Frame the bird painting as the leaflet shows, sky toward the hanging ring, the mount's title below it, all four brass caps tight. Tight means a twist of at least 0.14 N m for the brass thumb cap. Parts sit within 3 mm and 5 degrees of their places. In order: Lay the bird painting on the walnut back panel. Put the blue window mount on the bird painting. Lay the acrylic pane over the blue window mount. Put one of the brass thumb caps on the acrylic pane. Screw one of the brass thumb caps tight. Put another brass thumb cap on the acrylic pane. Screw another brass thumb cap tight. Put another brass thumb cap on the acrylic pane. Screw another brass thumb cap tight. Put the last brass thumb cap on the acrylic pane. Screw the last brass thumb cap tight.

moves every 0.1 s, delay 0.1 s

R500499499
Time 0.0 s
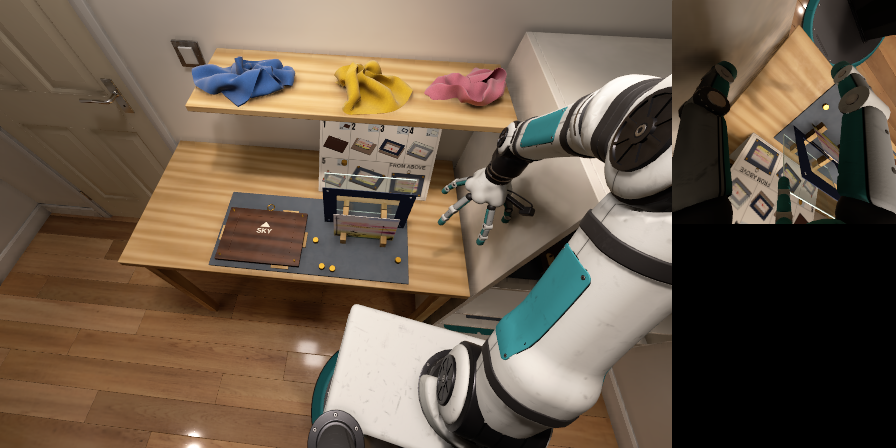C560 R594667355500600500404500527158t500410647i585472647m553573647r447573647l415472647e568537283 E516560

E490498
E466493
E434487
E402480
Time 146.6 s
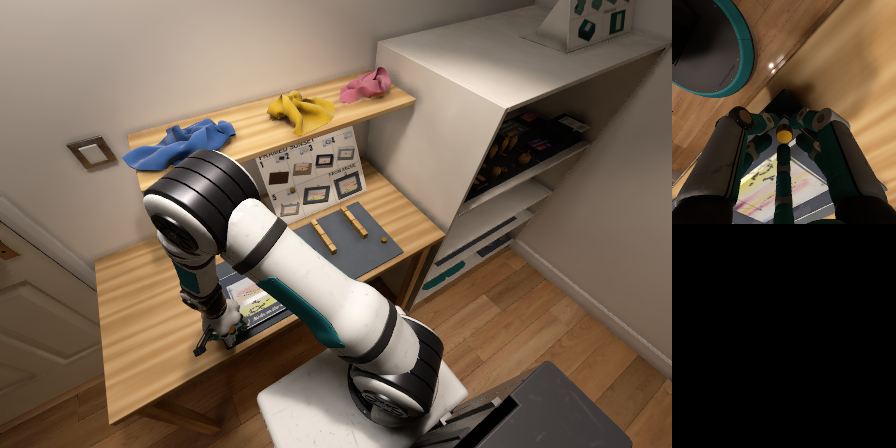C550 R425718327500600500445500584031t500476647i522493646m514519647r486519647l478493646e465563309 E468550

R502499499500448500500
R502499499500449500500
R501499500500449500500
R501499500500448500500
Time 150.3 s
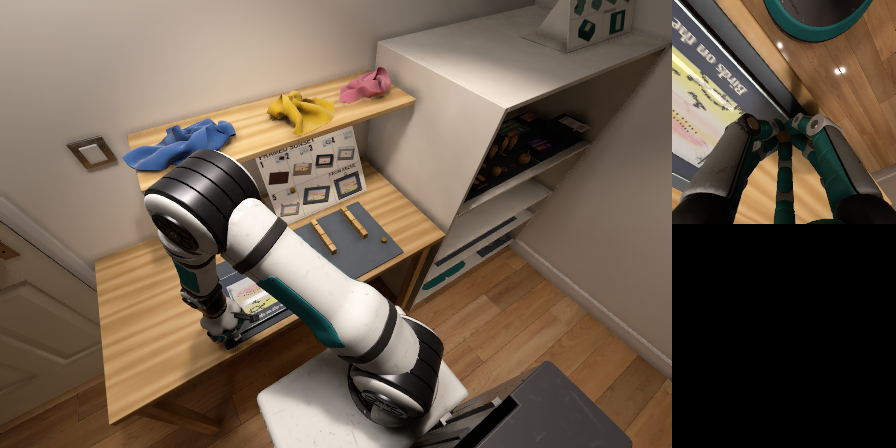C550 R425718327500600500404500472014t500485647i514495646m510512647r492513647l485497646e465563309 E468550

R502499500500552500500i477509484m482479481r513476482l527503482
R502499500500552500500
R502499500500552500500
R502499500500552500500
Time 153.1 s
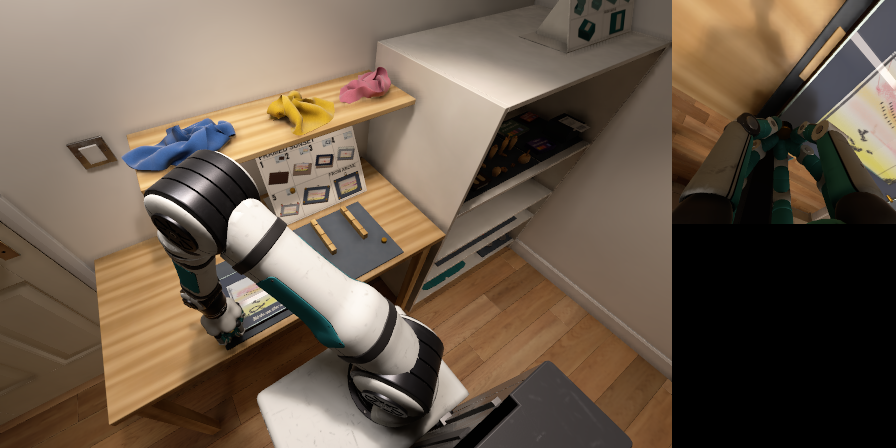C550 R425718327500600500598500522010t500484647i510512639m493508639r488497640l492490643e465563309 E468550

R501499501500512500500m501483492r518494490
R501499501500511500500l517516486
R501500501500509500500
R502500501500507500500i480492489r517493489
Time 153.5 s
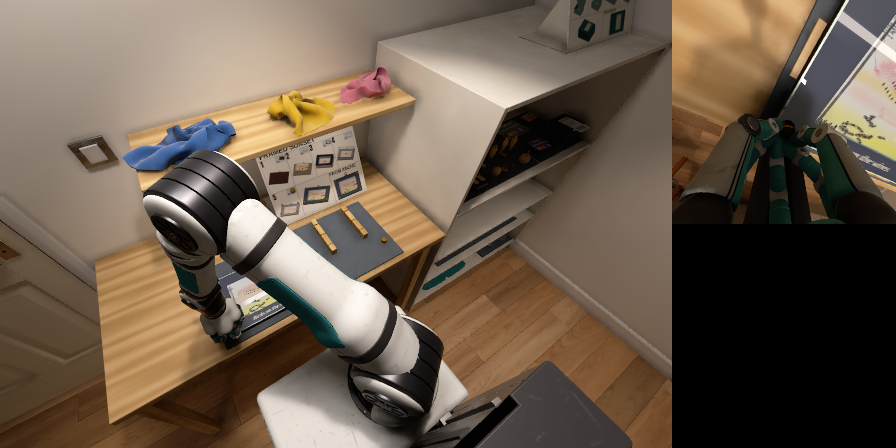C550 R425718327500600500600499505009t500484647i511511641m494509640r489498641l492489644e465563309 E468550

R502500501500505501500m499482490
hold
hold
R502501502500500500500t500515491i485498491m496489492r510492492l513512490
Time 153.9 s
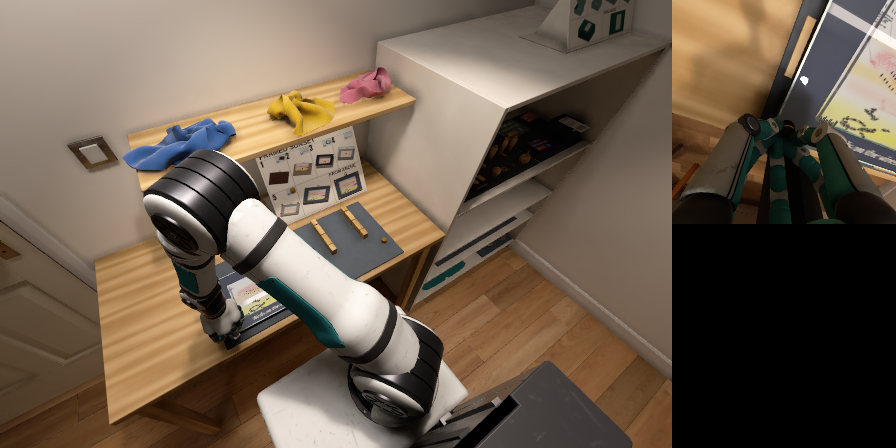C550 R425717327500600500600500499009t500484647i511511641m494509640r489499641l492489644e465563309 E468550

Rt500505498i494498498m500495498r505498498l505504497
R502500501t500499500i501500500m501500500r500501500l499500500
hold
Rt500500499i502499500m501501500r501501499l500501499
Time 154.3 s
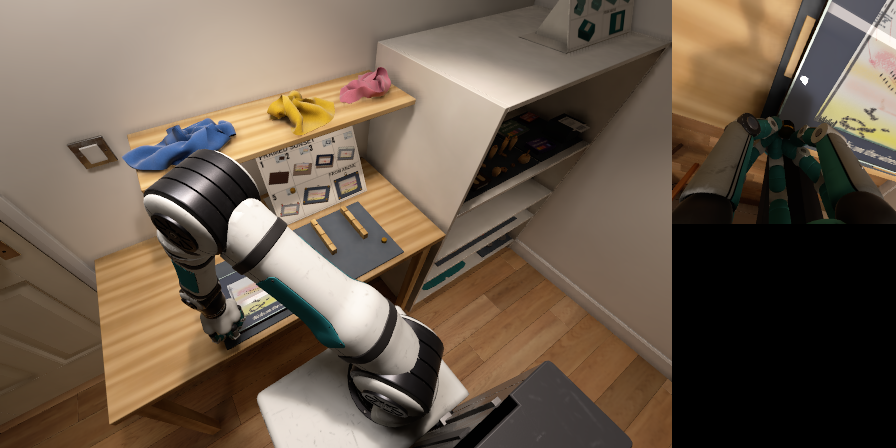C550 R425718327500600500600500499013t500481648i512511641m495511641r487499642l490487645e465563309 E468550

Rt500499499i505495502m506503502r499506502l496502500
Rt500497499i508489504m512507504r498512504l492501501
Rt500498499i510488505m511507504r497512504
Rt500498499i509488505m513504504r500512503l493504502
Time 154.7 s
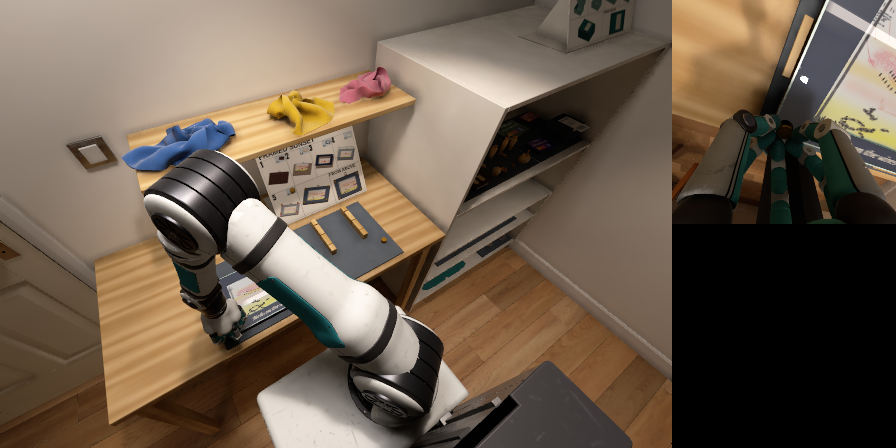C550 R425718327500600500600500499021t500478647i519503644m505516644r486509645l484488645e465563309 E468550

Ri506485503m508502502
Ri500492501m505500501r502505501l497504501
R501495500i498498500
R503490501500498500500
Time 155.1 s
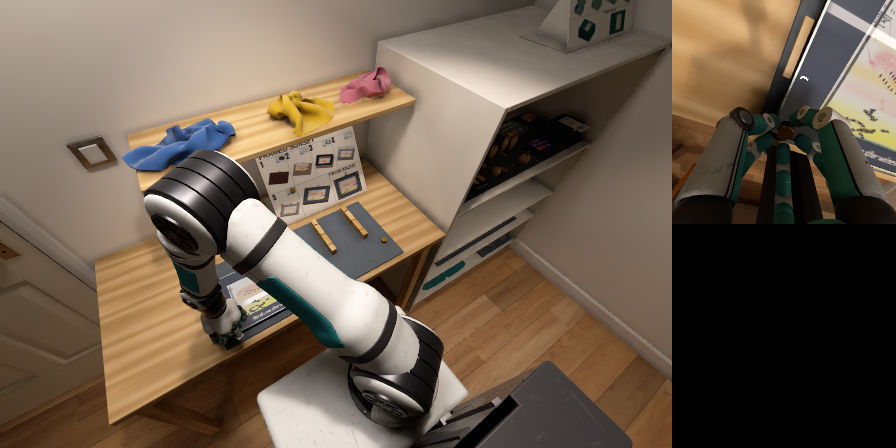C550 R425717327500600500600500499028t500477647i523491647m512518646r487517646l480493646e465563308 E468550

R510486505500492500500
R518485510500485500500
R530490517500475500500
R539495522500466500500
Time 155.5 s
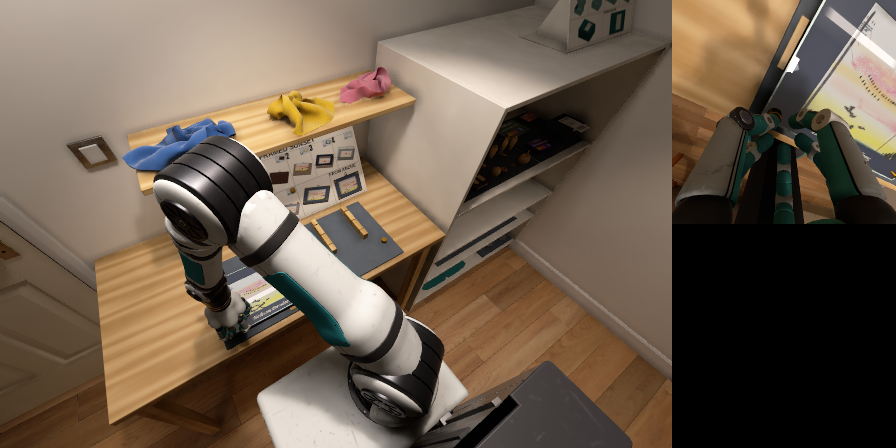C550 R432712332500600500597500523028t500477647i522493647m513518646r487517646l480493647e471558310 E468550

R543498524500463500500t500501500
R543499524500462500500
R542499524500462500500
R542500524500462500500
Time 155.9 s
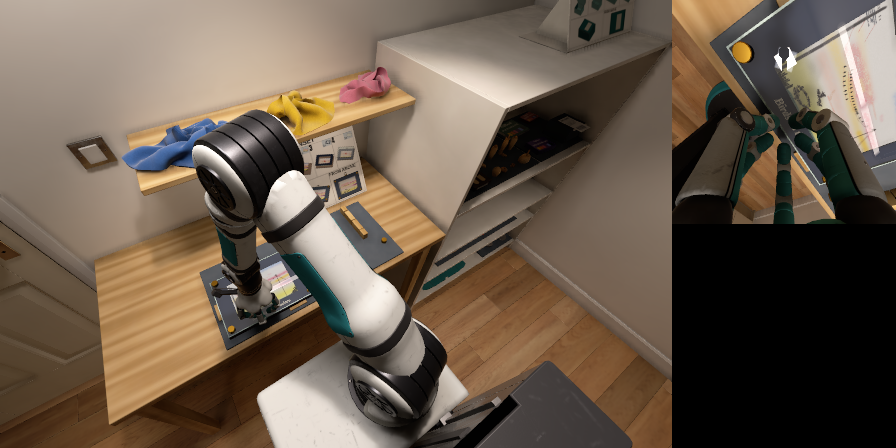C550 R451712342500600500569500572027t500478647i522493647m513518646r487517646l480493647e481555318 E468550

R542500524501463500500
R541499523501463500500
R540499523501463500500
R541500523500464499500
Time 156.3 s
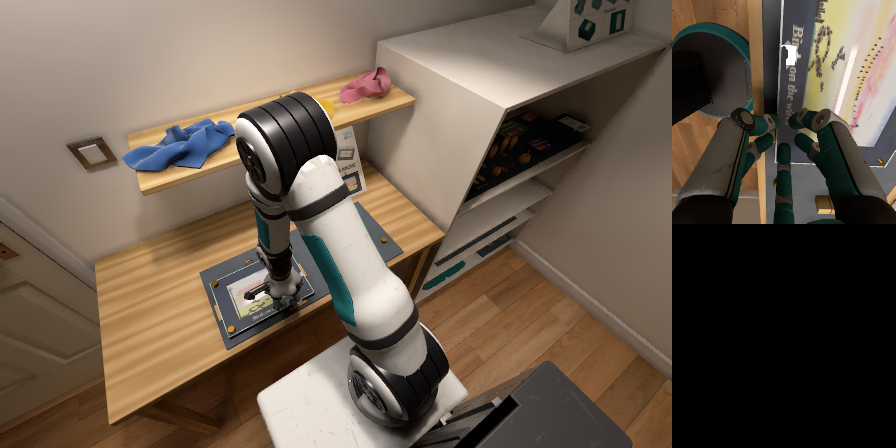C550 R466712352499600500526500596027t500478647i522493647m513518646r487517646l480493647e488553324 E468550

R541500523500464499500
R540500523501464499500
R540500523501464500500
R540499523500464500500
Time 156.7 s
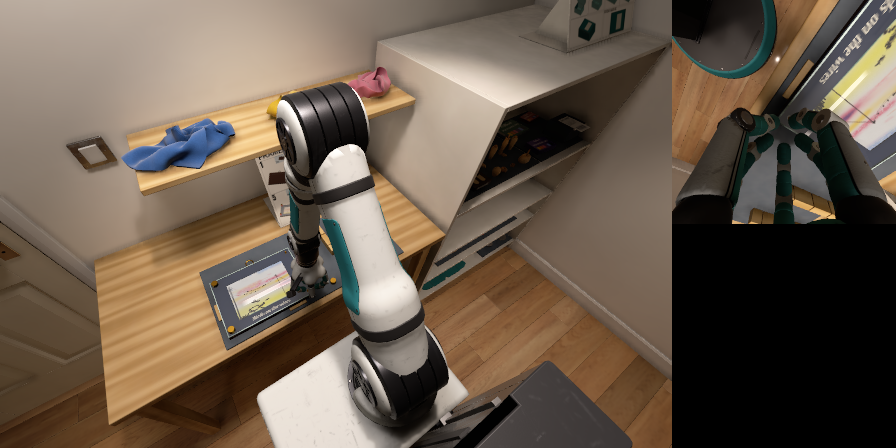C550 R486712363499600500465500594027t500478647i522493647m513518646r487517646l480493647e501553333 E468550

R540499522500465499500
R531500517501472499500
R520500511501482499500
R509499506500491499500
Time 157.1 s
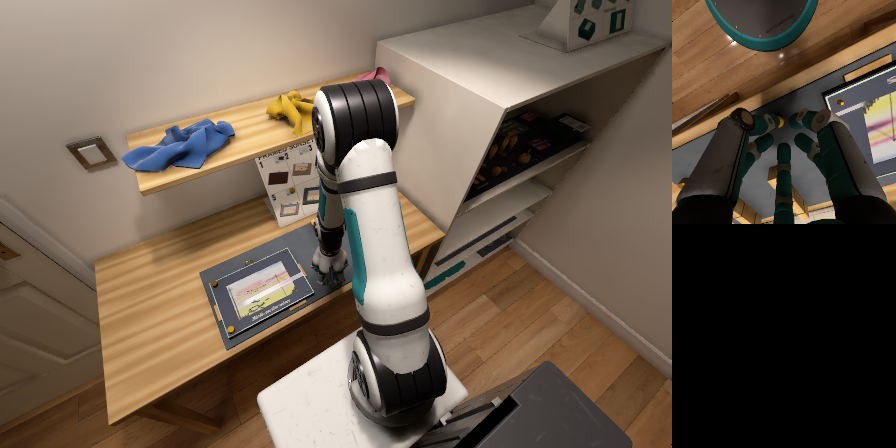C550 R499712371499600500431500572027t500478647i522493647m513518646r487517646l480493647e510554336 E468550

R503499502
hold
hold
hold
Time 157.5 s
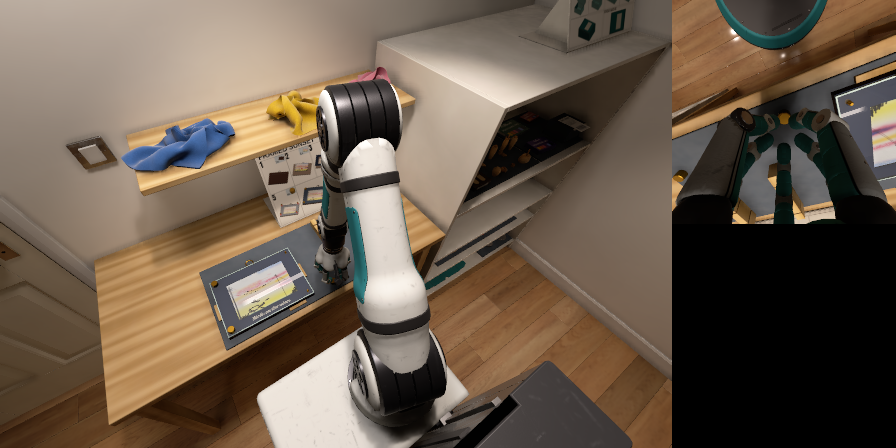C550 R500712372500600500429500570027t500478647i522493647m513518646r487517646l480493647e510554337 E468550

hold
R500499499
hold
R500500499
hold
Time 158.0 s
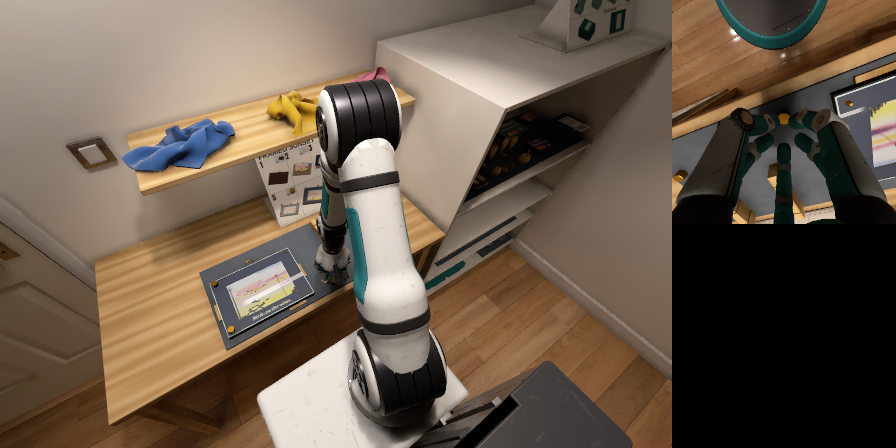C550 R500712371500600500429500570027t500478647i522493647m513518646r487517646l480493647e510554337 E468550

hold
R501506499
R501513499501500500500
R501519499
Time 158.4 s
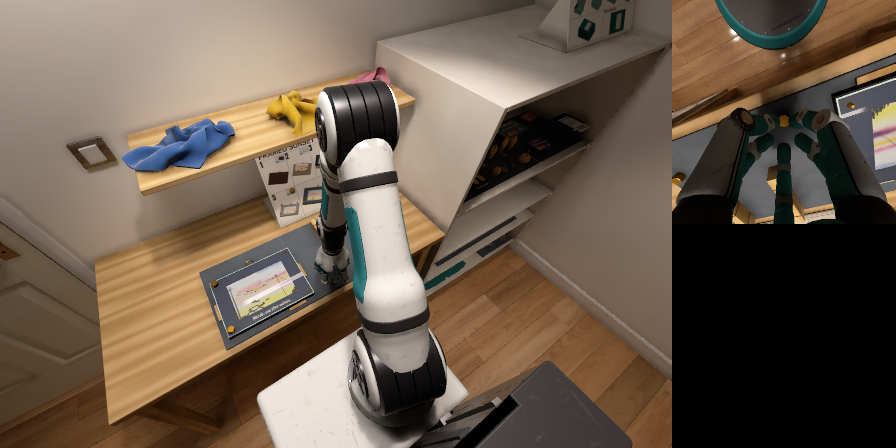C550 R500715371500600500429500570027t500478647i522493647m513518646r487517646l480493647e509557339 E468550

R501520499
R502515499
R501508500
R501503499
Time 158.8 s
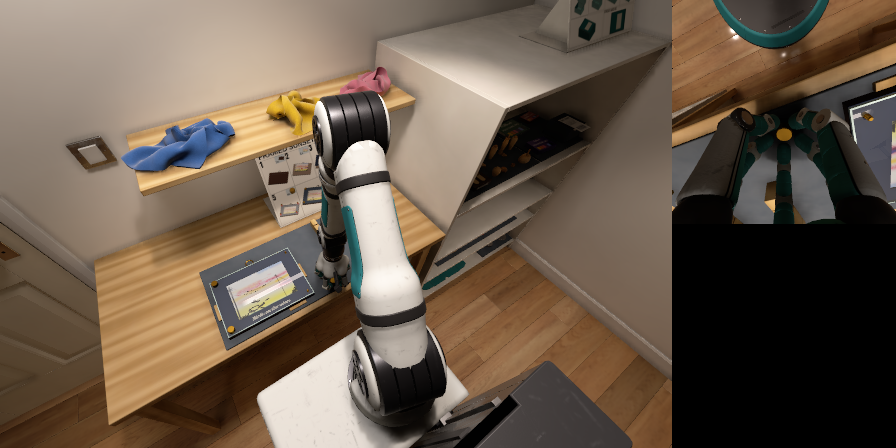C550 R500722371500600500429500570027t500478647i522493647m513518646r487517646l480493647e508562344 E468550

hold
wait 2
Rt500503500i496501500m499498500r502498500l503501500
R500500500t500505500i495502500m498496500r503496500l505501500
Rt500505500i495502500l505502500
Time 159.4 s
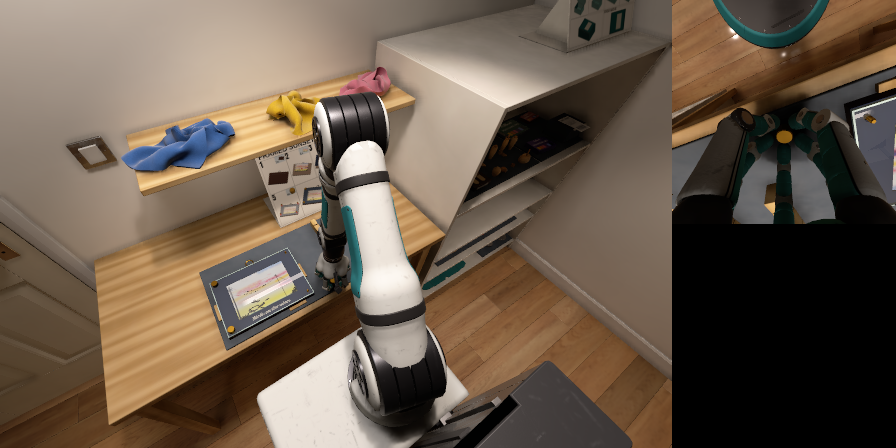C550 R500722371500600500429500570025t500480647i520493647m512517646r488516647l481494647e508562344 E468550

Rt500505500i494502500m497496500r503496500l505502500
R501499499t500501500i494502500m497496500r503496500l505502500
Rt500502499i497501498m499499499r501498499l502501499
Rt500505497i493502495m496495496r504494496l507502496
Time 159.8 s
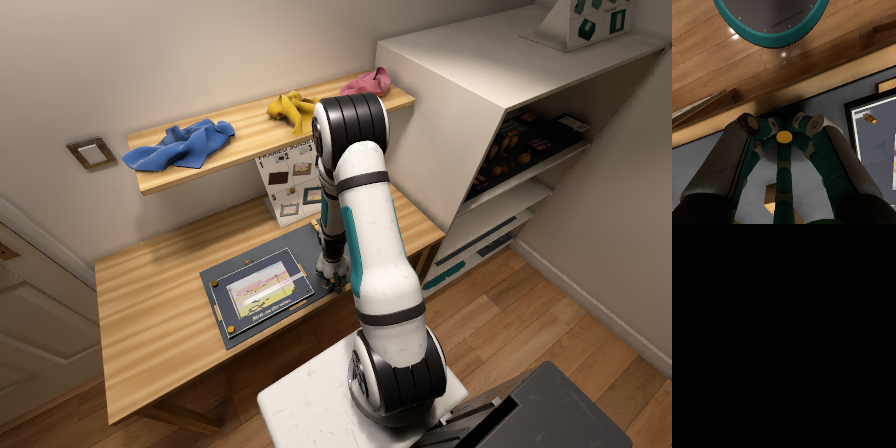C550 R500723371500600500429500570018t500483647i516495648m510514647r490514648l484495648e508562344 E468550

Rt500508496i489503493m494492494r506491493l511503493
Rt500509495i487504492m493490493r508489492l513504492
Ri488504493m494491494r507490493
hold
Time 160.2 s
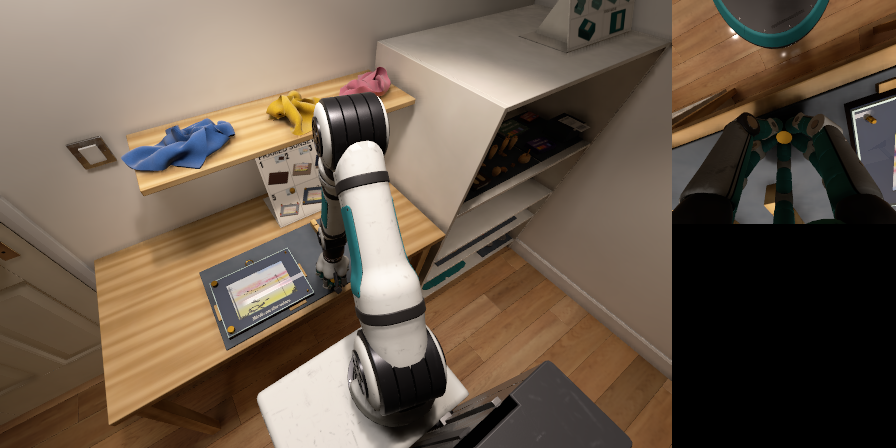C550 R500723371500600500429500570016t500484646i515495646m510513646r491513646l485495646e508562344 E468550

hold
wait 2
R501496500
R501492500
R499486500500497500500
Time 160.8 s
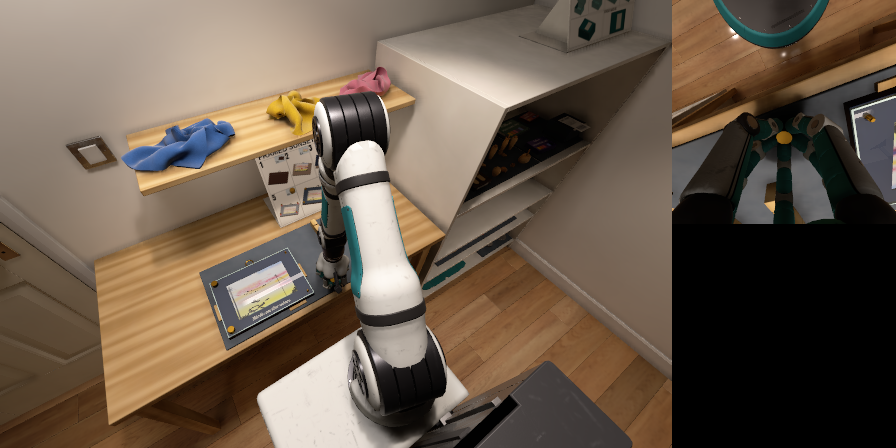C550 R500721371500600500429500570016t500484646i515495646m510513646r491513646l485495646e508561343 E468550

R495480502500491500500
R489478507500480501500
R481481512500467500500
R474486516500456500500
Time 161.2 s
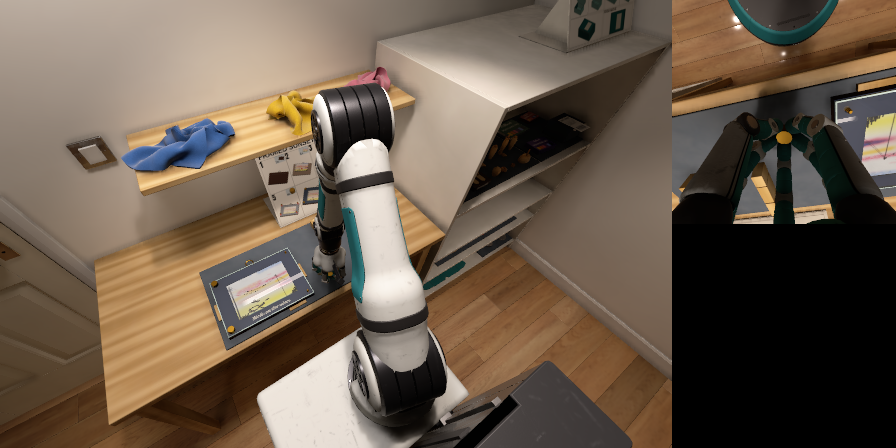C550 R496714374500600500415499552016t500484646i515495646m510513646r491513646l485495646e508556339 E468550

R470491518500450500500
R470495518500447500500
R470497518500446500500
R470497519500447501500
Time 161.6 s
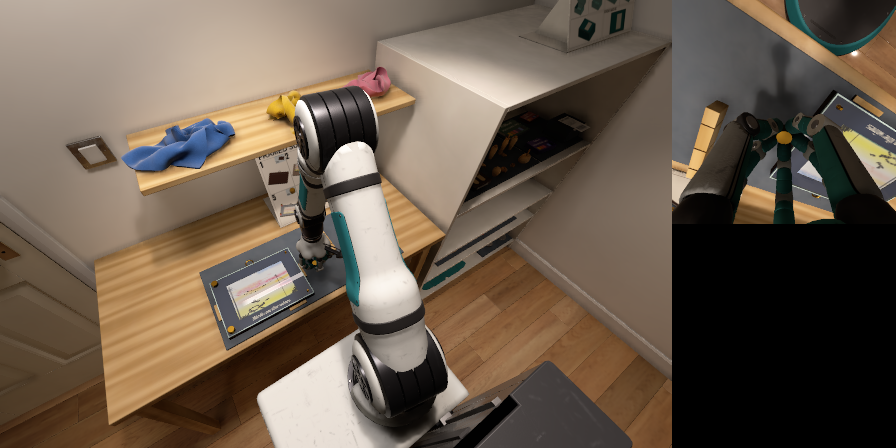C550 R481710383500600500405500468016t500484646i515495646m510513646r491513646l485495646e501558338 E468550

R469497519500447501500i488502494m495491495r506490494l512503493
R469497519500446500500
R469497519500446500500
R471497518500448501500
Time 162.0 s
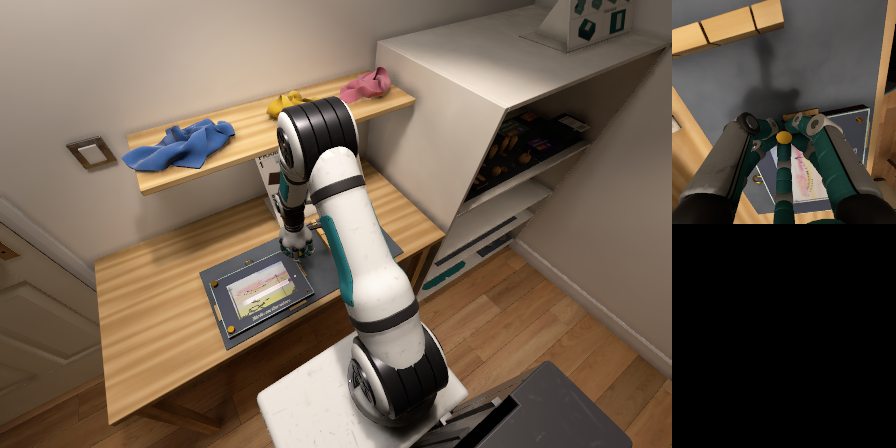C550 R467709392500600499460499408016t500484646i515495647m510513646r491513646l485495646e495563340 E468550

R473497517500450501500
R477497514501459501500
R485498510501472501500
R492498505500484500500
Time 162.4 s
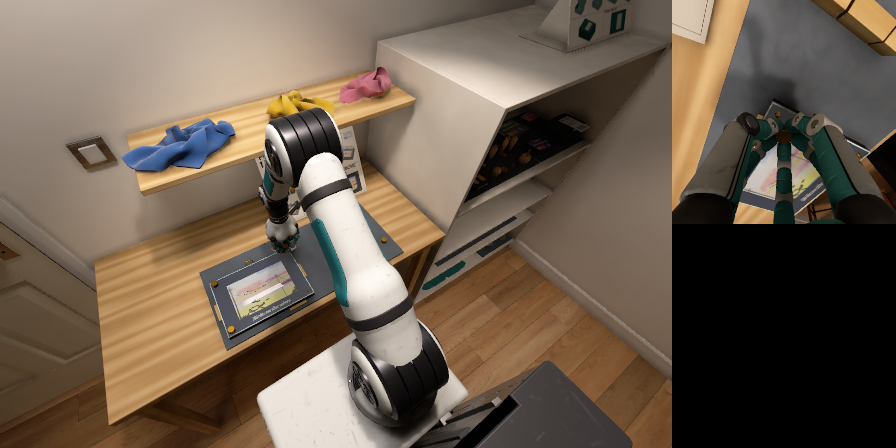C550 R457709398500600499520499402016t500484646i515495647m510513646r491513646l485495646e490568341 E468550

R498499501500494500500
hold
hold
R501499500
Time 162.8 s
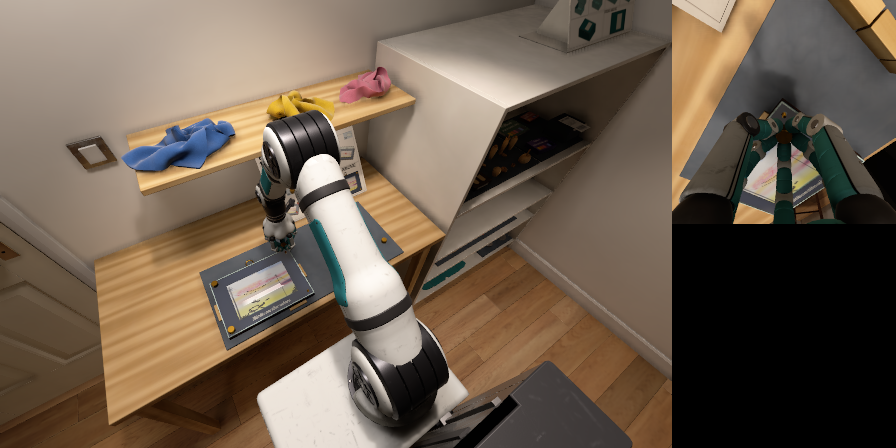C550 R456709398500600499525499403016t500484646i515495647m510513646r491513646l485495646e490568341 E468550

hold
R501501500
R501509501
R502518502501500500500
R502519501i488504493r505490494l512502493
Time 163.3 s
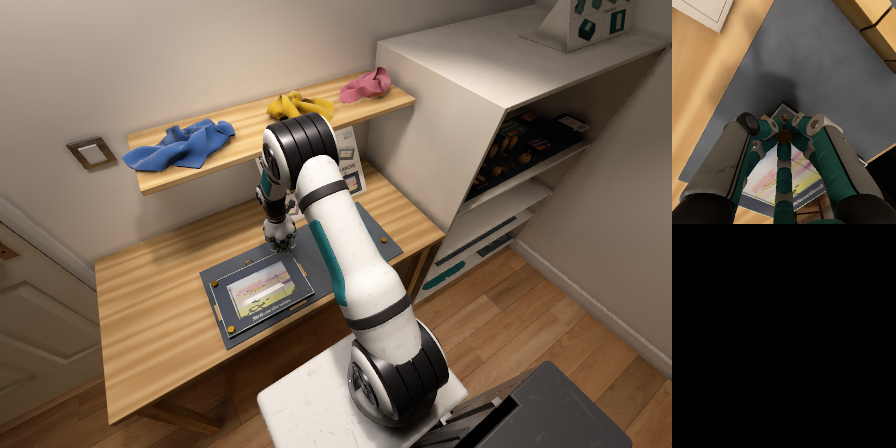C550 R456713399500600500525500403016t500484646i515495647m510513646r491513646l485495646e489571343 E468550

R502514500
R501508500
R501503500500502500500
R501501500501510500500
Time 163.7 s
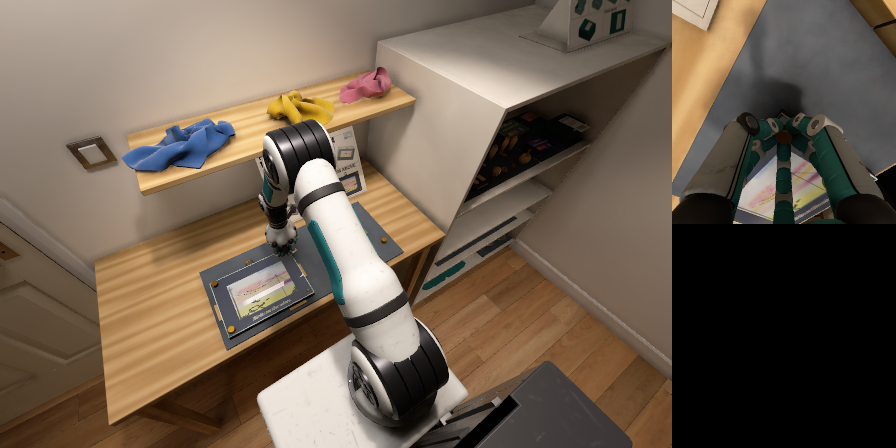C550 R456718399500600500524500403016t500484646i515496646m509513646r491512646l486495646e488574345 E468550

R501500500501520500500
R501500500500534501500
R501500501500545501500i487502494m496490495l511504494
R501500500500550500500
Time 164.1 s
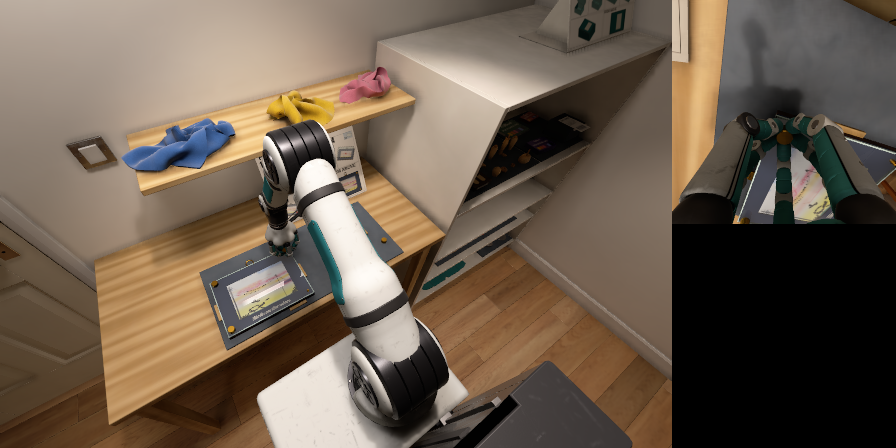C550 R456718399500600500476500403016t500484646i515496646m510513646r491513646l486495646e488574345 E468550

R501500500500551500500
R501500500500551500500
R501500500500551500500
R501500500500550500500
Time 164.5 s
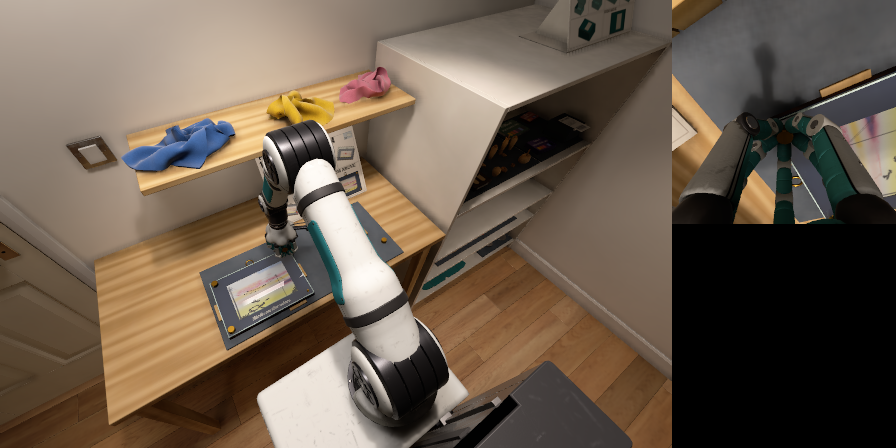C550 R456718399500600500414501448016t500484646i515495647m511513646r491513646l486496646e488575345 E468550

R501500500500550500500
R501500500500551501500
R501500500500551501500
R501500500500551500500i487504492m494492495r504491495l511502494
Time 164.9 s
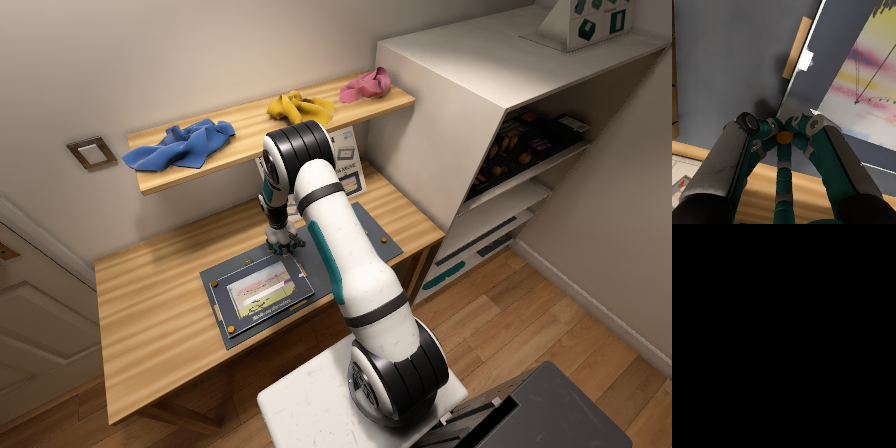C550 R456718399500600500403500523016t500484646i515494647m511512646r491512646l486496646e488575345 E468550

R501501500500551500500
R501500500500551500500
R501500500500551500500
R500500500500551500500
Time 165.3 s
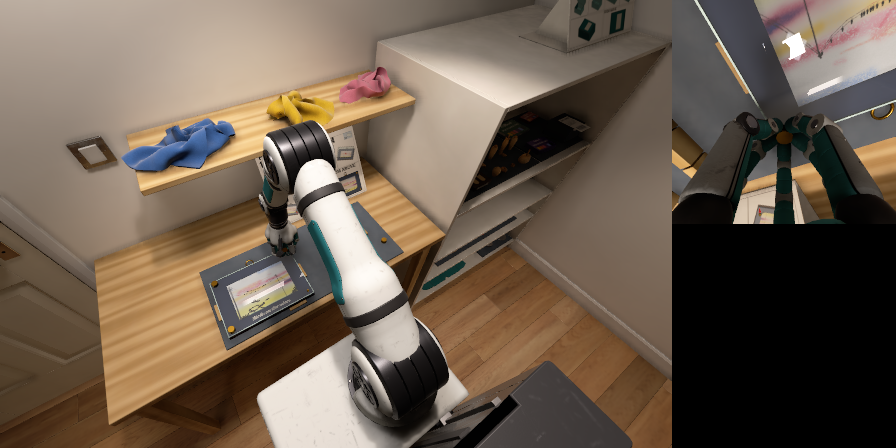C550 R456718399501600499448501585016t500484646i515495646m510512646r491512646l486495646e488575345 E468550

R500500500501551501500
R501500500501551501500
R501500500500550500500
R500500500500550500500
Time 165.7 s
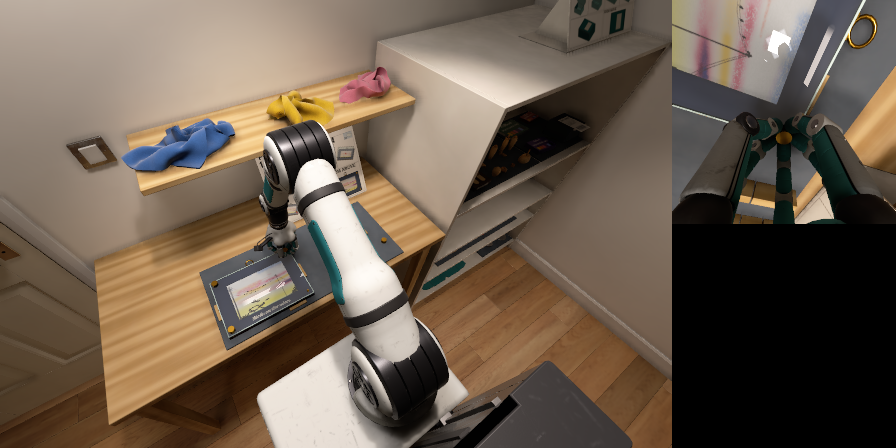C550 R456718399500600500522500597015t500484646i515495646m510512646r491512646l486495646e488575345 E468550

R500500500500551500500
R500500500500551501500
R500500500501551501500
R500500500501551500500
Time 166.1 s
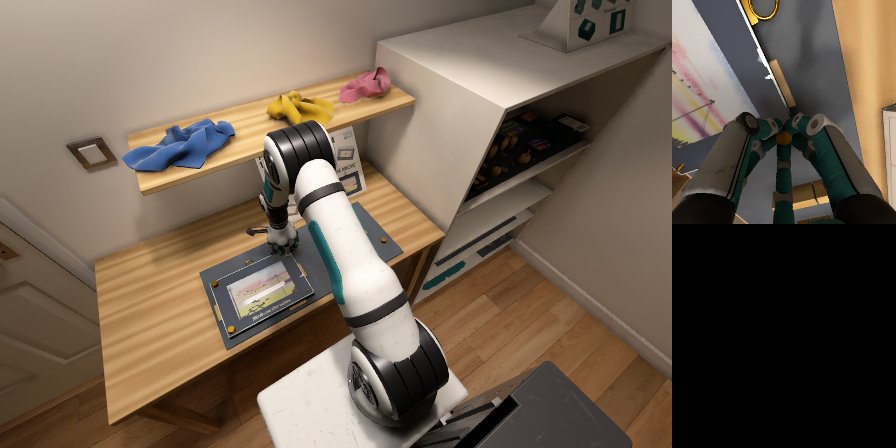C550 R456718399499600500585501553016t500484646i515495646m509513646r491512646l485495646e488575345 E468550

R500500500500551500500
R500500500500551500500
R500500500500551500500
R500500500500550500500
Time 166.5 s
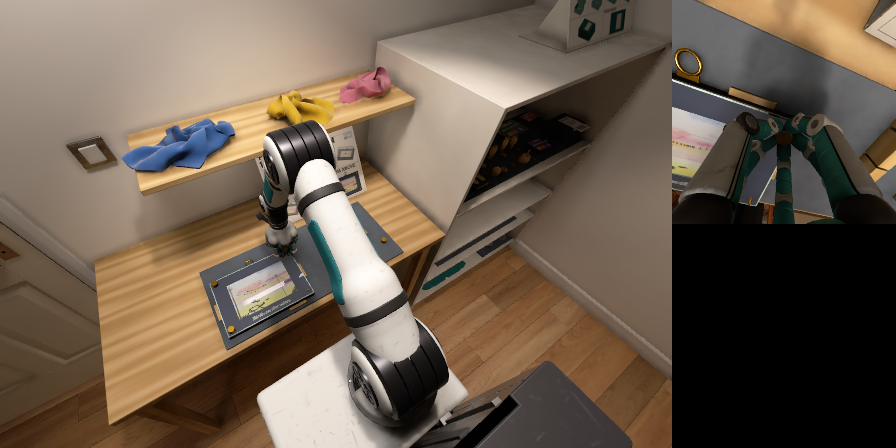C550 R456718399500600500598500478016t500484646i515495646m509513646r491513646l485495646e488575345 E468550

R501500500501550500500
R501500500501541500500
R500500500500521500500
hold
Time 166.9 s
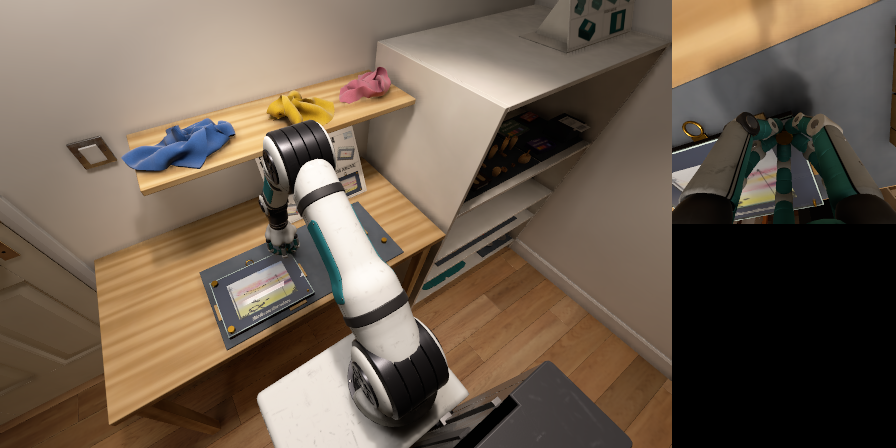C550 R456718399500600500571500429016t500484646i515495646m509513646r491513646l486495646e488575345 E468550

hold
R501500500t500507497i491503495m496492496r504492496l509502495
R501500500500497500500t500503499i496501499m499497499r501497499l504501499
R501500500500491500500t500499500i500499500m500501500r500501500l499500500
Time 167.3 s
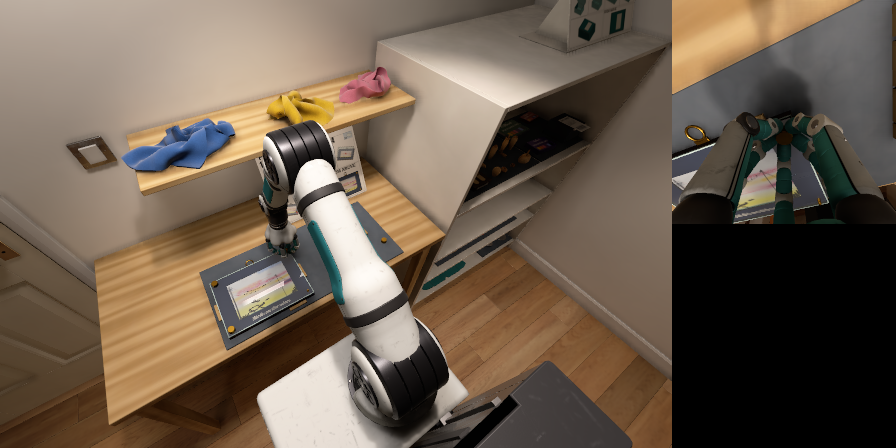C550 R456718399500600500571500430016t500484646i515495646m510513646r491513646l485495646e488575345 E468550

R501500500500482500500i500499500
R501500500500468500500i501499499m501500499r500500499
R501500500500455500500t500499499r500500499l499500499
R501499500500449501500t500497500i503499500m502501500r499502500l498500500
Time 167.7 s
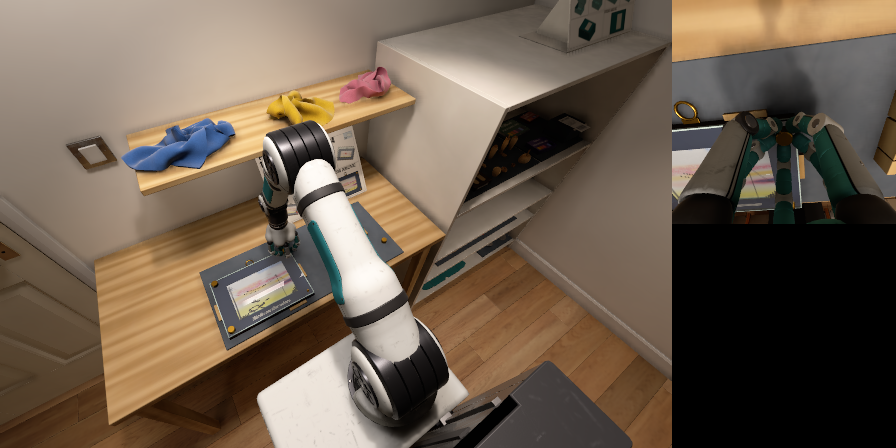C550 R456718399500600500595500469019t500483646i517495646m510515646r489514646l483494646e488575345 E468550

R502499500500448501500t500495500i505498500m503503500r498504500l494499500
R502498500500448500500m503504500r498505500
R501498499500449500500t500497500r498503500l496499500
R500499499500449500500t500498501m501501501
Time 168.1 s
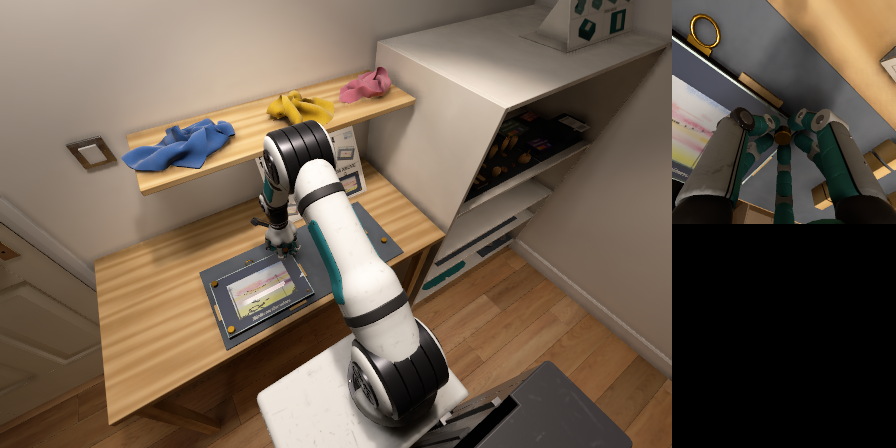C550 R456718399500600500589500546029t500478646i521493646m513518646r487519646l478493646e488575345 E468550

R501499499500448500500
R501499500500448500500
R501499500500449500500
R501499499500449500500
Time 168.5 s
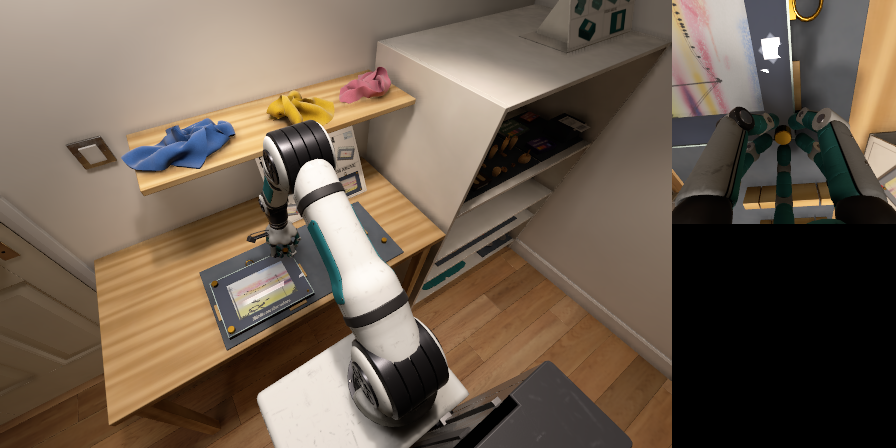C550 R456718399500600500539500592030t500477647i521493646m514518647r486519646l478493646e488575345 E468550

R501498499500449500500
R501498500500449500500
R501499500500448500500
R501499500500448500500
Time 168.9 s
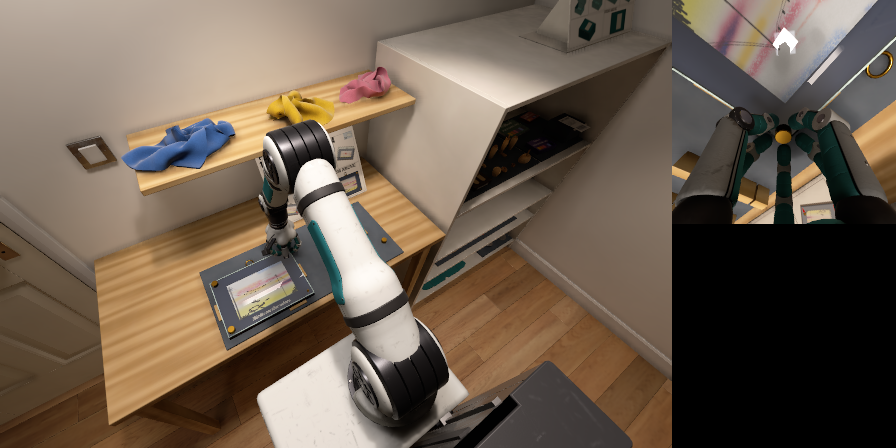C550 R456718399500600500462500593030t500477647i521493646m514518647r486519646l478493646e488574345 E468550

R501499499500449500500
R501498499500449500500
R501498500500449500500
R501499500500449500500
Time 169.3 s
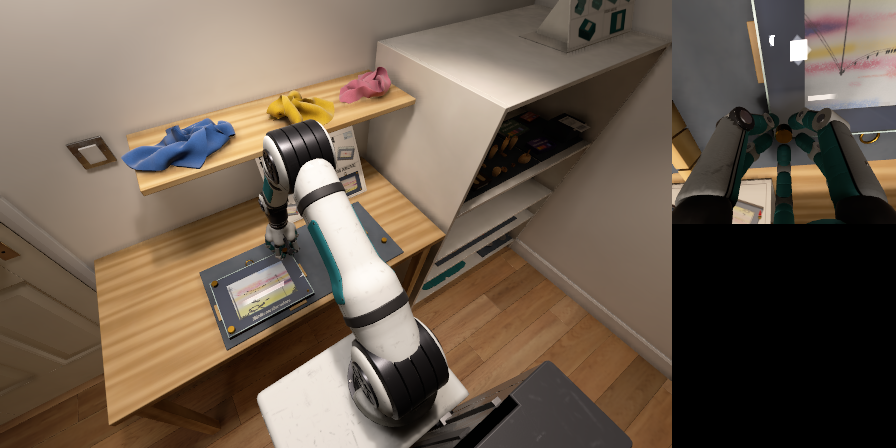C550 R456717399500600500404500529030t500477647i521493646m514518647r486519646l478493646e488574345 E468550

R501499499500448500500
R501499499500448500500
R501499500500449500500
R501499500500449500500
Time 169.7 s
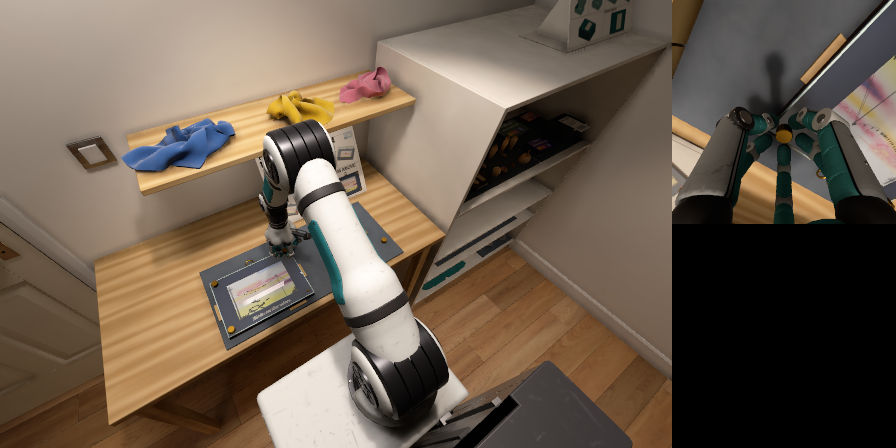C550 R456717399500600500412500452030t500477647i521493646m514518647r486519646l478493646e488574345 E468550

R501498500500449500500
R501498499500449500500
R501499499500448500500
R501499500500448500500
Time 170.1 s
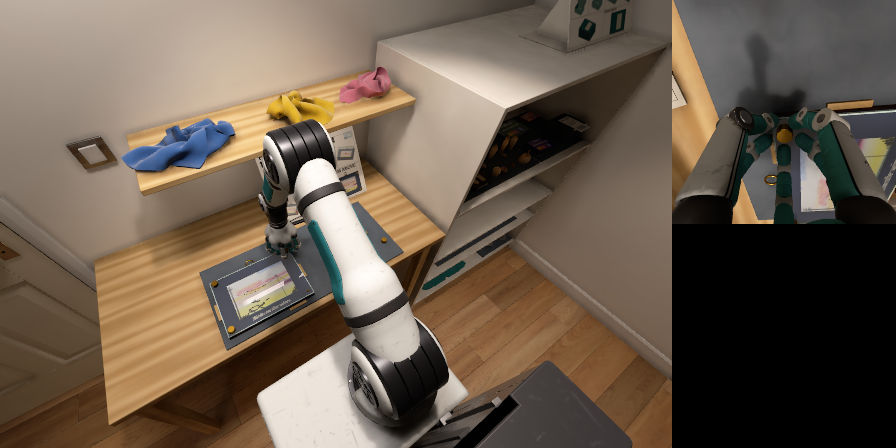C550 R456717399500600500473500404030t500477647i521493646m514518647r486519646l478493646e488574345 E468550

R501499500500449500500
R501499499500459501500
R501499499500479501500
hold
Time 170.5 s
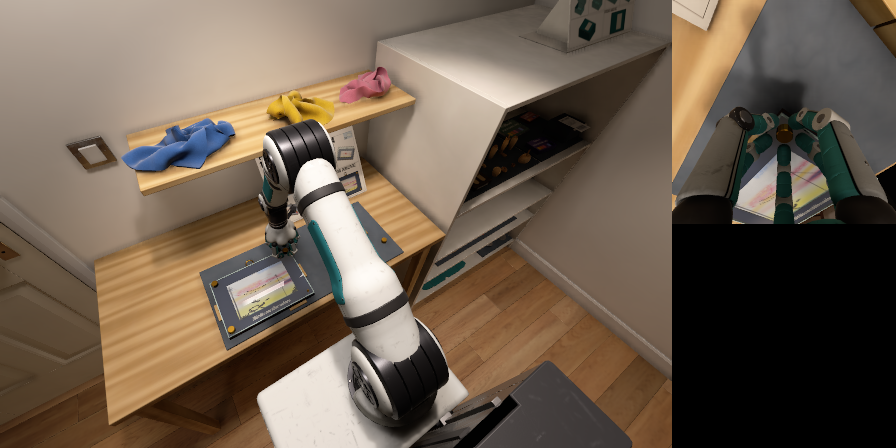C550 R456717399500600500529500404030t500477647i521493646m514518647r486519646l478493646e488574345 E468550

hold
R501498500t500502500m499499500l501500501
R501498500501501500500t500505500i497501501m497496500r502497501l504501501
Rt500506500l505501500
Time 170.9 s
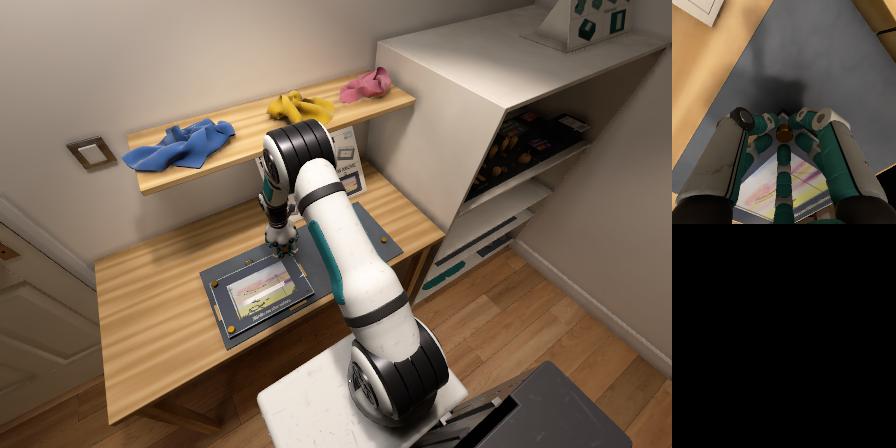C550 R456717399500600500529500404028t500479647i521493646m513517647r487519647l479493647e488574344 E468550

R501499499500503500500t500506500i496502500m497496500r503496500l506502499
R501499499500509500500t500506500i494502500m496495500r504495500l506502500
R501499499500517500500t500506500m498497500r504495500l505502500
R501500499500532500500t500500499i495502500m499500499r503495500l503501500
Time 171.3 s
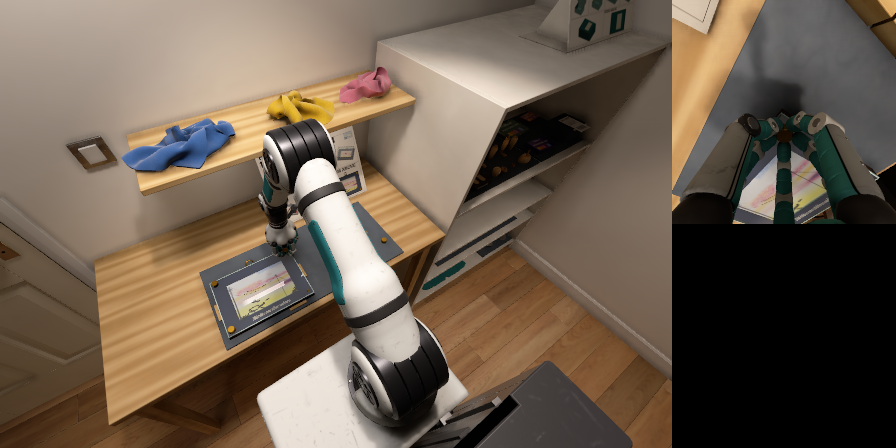C550 R456717399500600501515501401018t500484648i516494648m511514648r490514648l484495648e488574344 E468550

R501501499500545500500t500504498i496502498m496495497r502496498l504501498
R501501499500550500500t500508496i492503495m492491495r505493495l509502495
R501500500500552500500t500511494i488505492m490488492r507490492l513504492
R501500500500552500500t500511494i487505492m490488492r508489492
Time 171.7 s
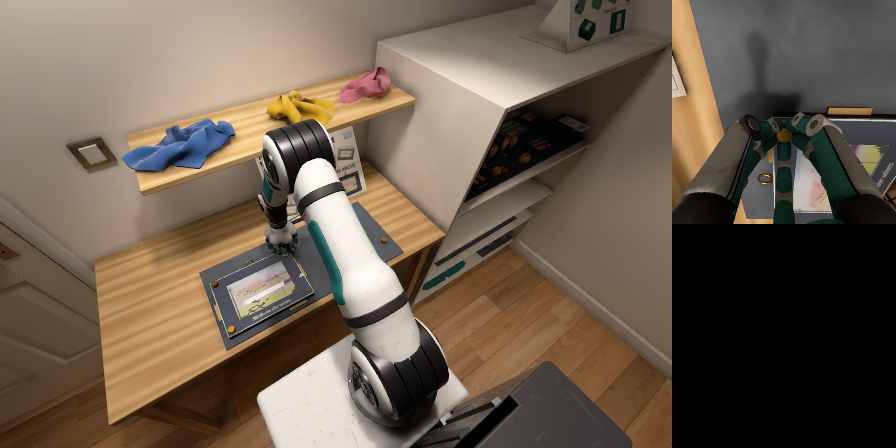C550 R456717399501600500445501417016t500485647i515495647m511513648r491513647l485495647e488574344 E468550

R501500499500551500500
R501499499500551501500r507490493l512503493
R501499499500552501500
R500500500500552500500
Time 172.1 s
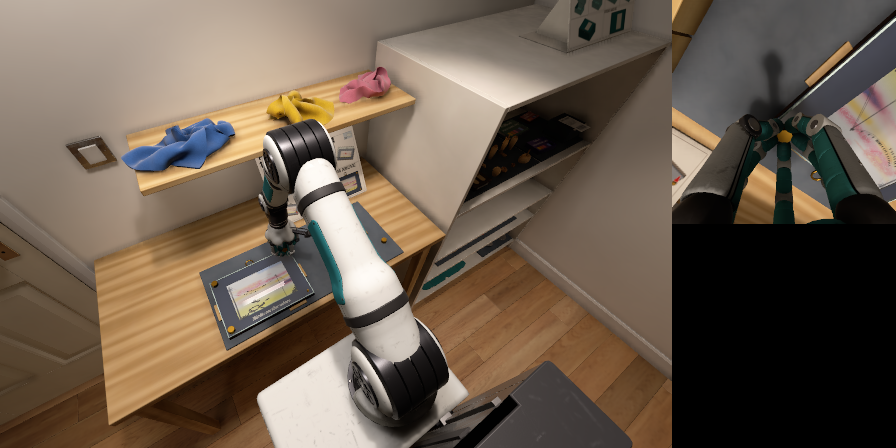C550 R457717399500600500402500481016t500485647i515495647m510513647r490513647l485495647e488574345 E468550

R500500500500552500500
R500499500500552500500
R500499500500552500500
R500500500500551500500
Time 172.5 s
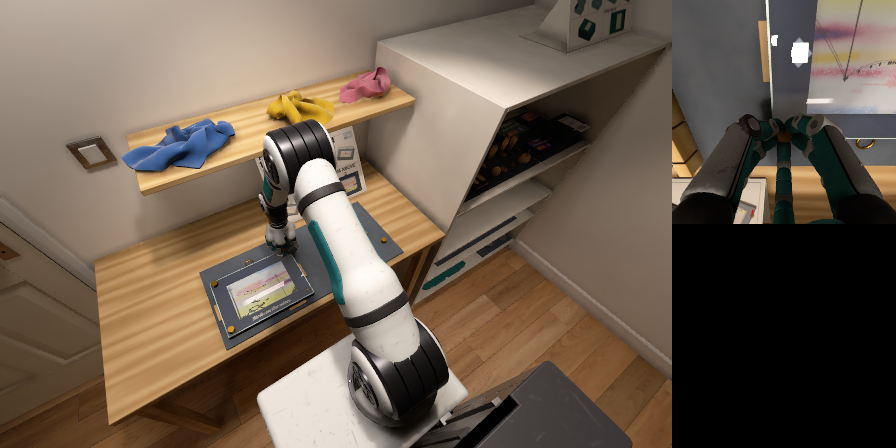C550 R456717399501600499418501557016t500485647i515495647m510513647r490513647l486495647e488574345 E468550

R500499500501551500500
R500499500501552500500
R500500500500552501500
R501499501500552501500
